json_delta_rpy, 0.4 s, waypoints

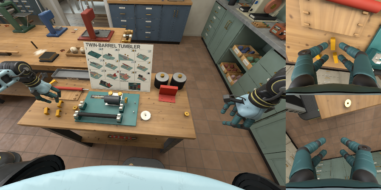R 326 -341 175, 0 0 -100, 98 -21 0, 35, tips 19 -26 131, 19 26 131, -19 26 131, -19 -26 131. L 422 554 75, 0 0 -100, 19 -98 0, 25, tips 18 21 131, 19 -20 131, -19 -20 131, -19 21 131. Base. Camera 125 6 582, 58 4 -81, 8 -100 0

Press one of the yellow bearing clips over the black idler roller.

{"right": {"position": {"x": 0.2, "y": 0.1, "z": 0.0}, "thumb": {"thumb_x": 0.0, "thumb_y": 0.1, "thumb_z": 0.0}, "index": {"index_x": 0.0, "index_y": -0.1, "index_z": -0.1}, "middle": {"middle_x": 0.0, "middle_y": -0.1, "middle_z": 0.0}, "ring": {"ring_x": 0.0, "ring_y": -0.1, "ring_z": -0.1}}, "left": {"position": {"x": -1.1, "y": 1.4, "z": -47.4}, "grip": 0.23, "thumb": {"thumb_x": 0.0, "thumb_y": 0.1, "thumb_z": 0.0}, "index": {"index_x": 0.0, "index_y": 0.1, "index_z": 0.1}, "middle": {"middle_x": 0.0, "middle_y": 0.1, "middle_z": 0.1}, "ring": {"ring_x": 0.0, "ring_y": 0.1, "ring_z": 0.0}}, "base": {"forward": 0.0, "left": 0.1, "turn_left": 0.0}}
